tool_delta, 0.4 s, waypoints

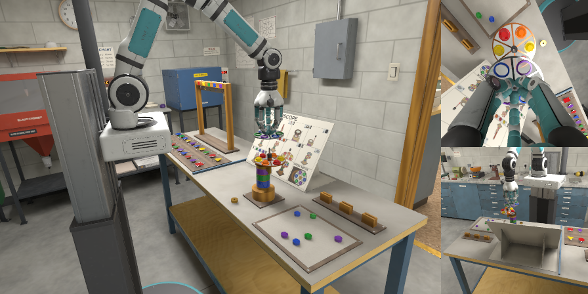R 165 267 958, -1 100 -1, -48 0 88, 11, tips 0 -14 147, 13 -5 148, 8 11 148, -8 11 147, -12 -4 148. Base. Camera 535, -2 32 95, 100 6 0

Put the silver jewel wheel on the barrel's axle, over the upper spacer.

R518475508500500500489t500506497i491503495m495491495r503494497l508503496
